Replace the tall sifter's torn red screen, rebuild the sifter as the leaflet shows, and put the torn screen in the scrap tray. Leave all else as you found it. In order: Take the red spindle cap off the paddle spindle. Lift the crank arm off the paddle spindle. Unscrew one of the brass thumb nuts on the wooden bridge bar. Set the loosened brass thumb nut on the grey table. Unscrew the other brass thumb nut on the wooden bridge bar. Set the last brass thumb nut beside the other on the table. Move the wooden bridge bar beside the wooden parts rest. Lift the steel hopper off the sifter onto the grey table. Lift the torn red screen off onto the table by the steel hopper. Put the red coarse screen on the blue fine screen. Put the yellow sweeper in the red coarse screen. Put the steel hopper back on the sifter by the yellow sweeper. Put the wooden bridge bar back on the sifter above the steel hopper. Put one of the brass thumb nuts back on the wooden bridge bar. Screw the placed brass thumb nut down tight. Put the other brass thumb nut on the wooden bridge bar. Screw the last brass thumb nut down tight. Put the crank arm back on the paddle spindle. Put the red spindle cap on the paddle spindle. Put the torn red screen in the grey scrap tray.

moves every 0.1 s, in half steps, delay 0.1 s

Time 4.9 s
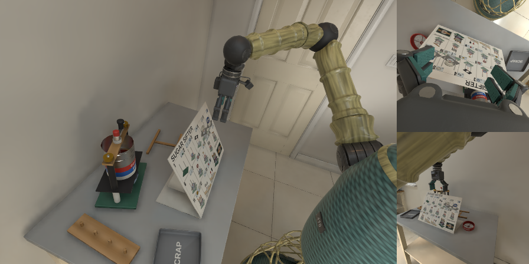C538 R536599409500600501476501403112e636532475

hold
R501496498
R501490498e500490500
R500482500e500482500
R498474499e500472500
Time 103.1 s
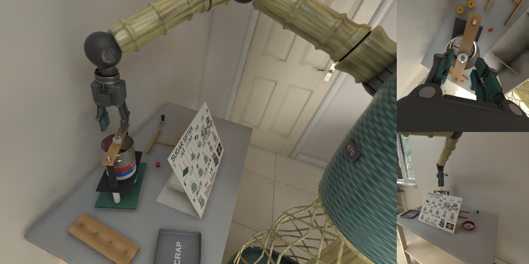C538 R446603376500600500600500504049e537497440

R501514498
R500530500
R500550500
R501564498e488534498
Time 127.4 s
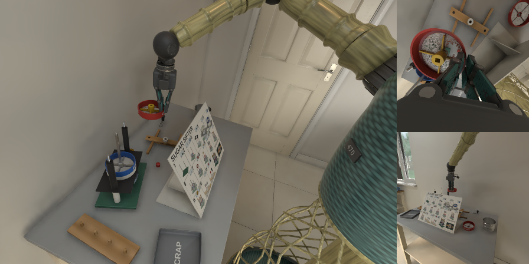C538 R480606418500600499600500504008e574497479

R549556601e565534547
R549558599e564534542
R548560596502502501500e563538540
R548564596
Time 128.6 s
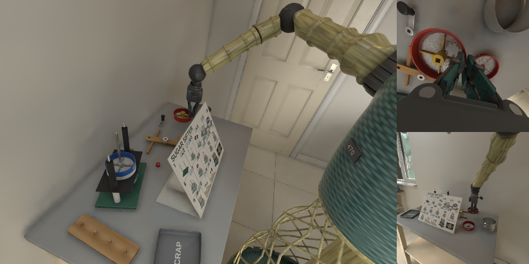C538 R512652483500600499600500503008e607522499

R515572530
R508560513
R502542501
R501526498
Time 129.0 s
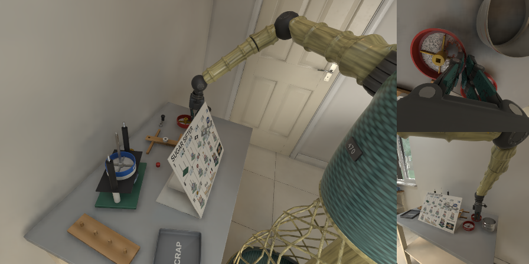C538 R516668491500600499600500503008e605529499

R499510497
hold
hold
R500500500
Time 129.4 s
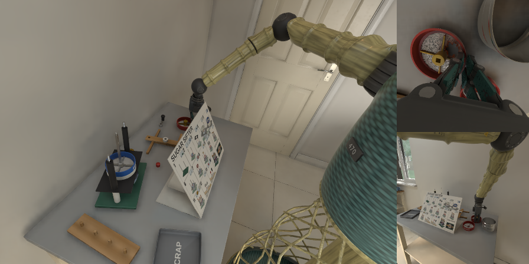C538 R516671491500600500600500503008e603530499

hold
hold
hold
R501500498500500500514
hold
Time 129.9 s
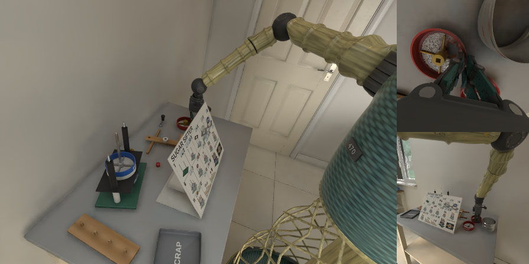C538 R516671491500600500600500503008e603530499

hold
hold
hold
hold
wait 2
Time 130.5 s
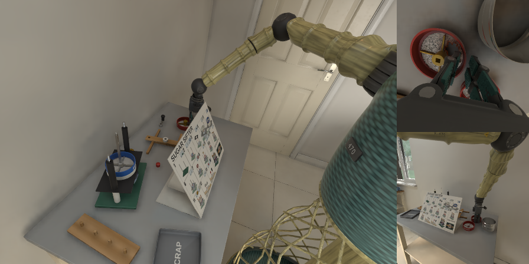C538 R516671491500600500600500503022e603530499

R499498497
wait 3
R501492498
R501484498
R503472497
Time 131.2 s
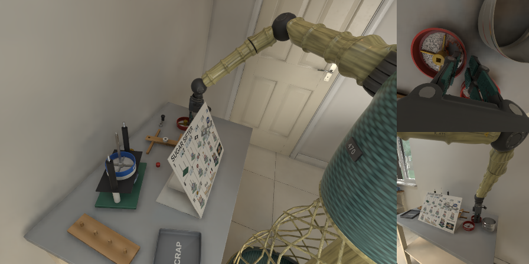C538 R516671491500600500600500503022e603530499

R506460496
R519458487500502500500
R537462477
R561468468e568492516
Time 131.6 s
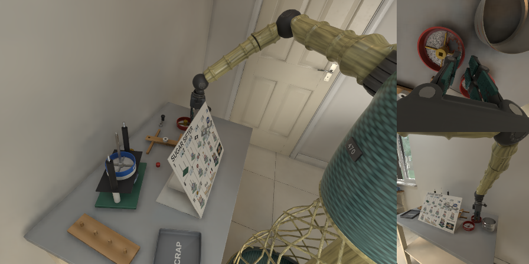C538 R518664490500600500600500503022e608526500

R579472459e585498518
R587476453e590502515
R585480453e593510512
R570484460
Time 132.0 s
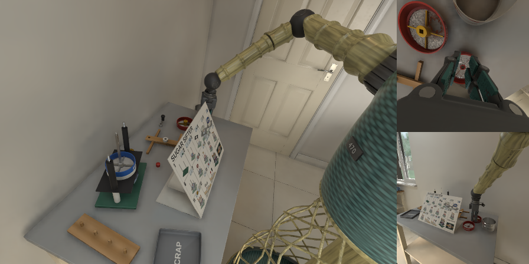C538 R533657482499600500600501502022e626525503

R555488468
R537490477
R522494486
R510496495
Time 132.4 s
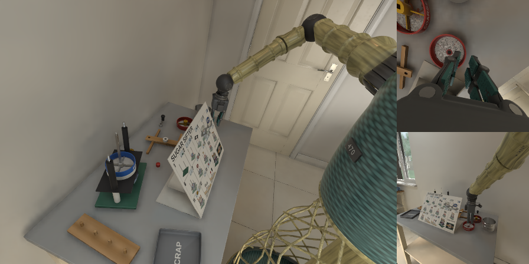C538 R546654475499600500600501502022e640528505

hold
R501500498
hold
hold
R499508497
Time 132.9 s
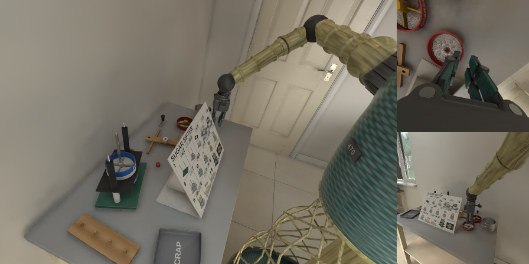C538 R547654474500600500600500502022e642528505

R499520497
R499538496
R498552493
R500556494
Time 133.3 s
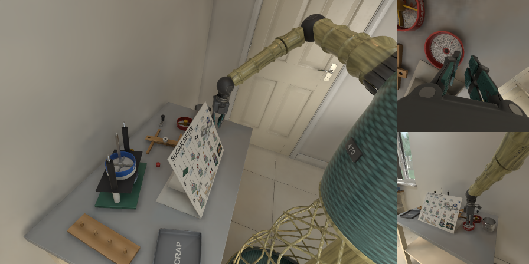C538 R547659474500600500600500502022e638528504

R499548496e467514497
R501536498e475512498
R500524500e484510499
R498510499e492502499
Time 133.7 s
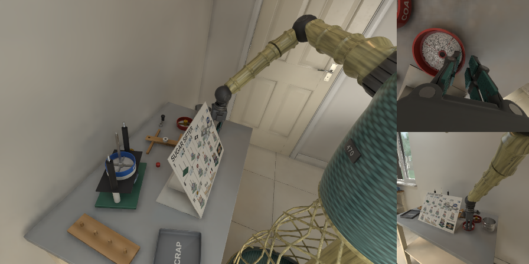C538 R547670473500600499600500502022e629529504

R501504496e500504500
Re500496500
R503498499502500501478
hold
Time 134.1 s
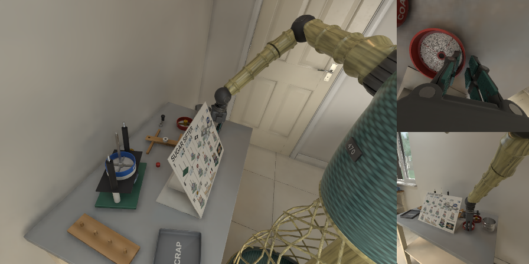C538 R547671473500600499600500502022e628529504

hold
hold
hold
hold
R498488499
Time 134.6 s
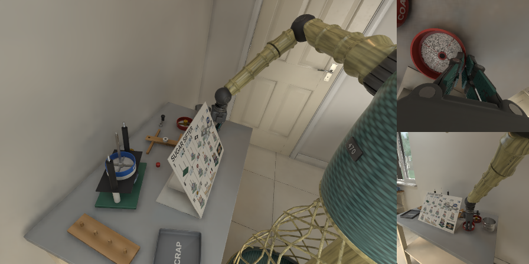C538 R547671473500600500600500502008e628529504

R500474500
R501452498
R501432498e556496504
R499406497
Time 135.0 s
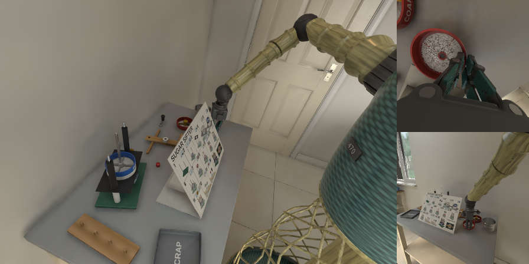C538 R547666473500600500600500502008e632528504

R501388498
R499374497
R499372497
R499370497
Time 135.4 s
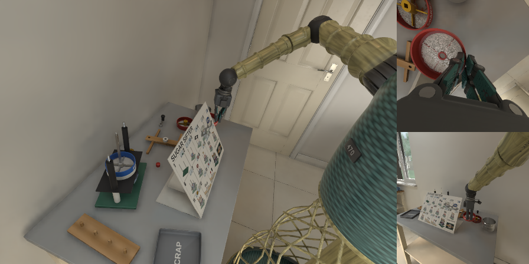C538 R547643473499600500600501502008e649528504

R501370498499500497500
R497370497
R494372494
R486372485
